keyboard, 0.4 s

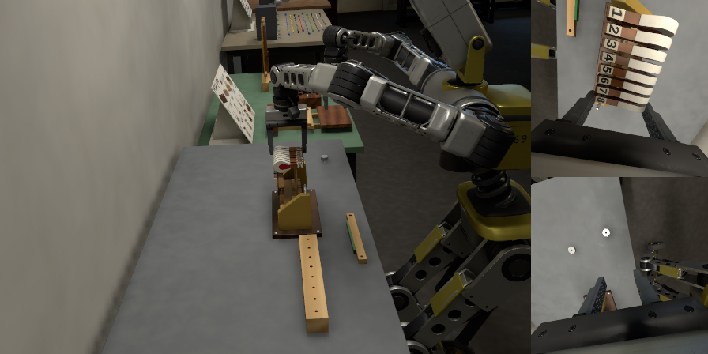R 188 520 1568, 0 100 0, 100 0 -1, 48. L 29 565 1341, 0 100 0, -100 0 1, 79. Base. Camera 1522, -3 43 90, 100 6 0

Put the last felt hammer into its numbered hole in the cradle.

L> z21
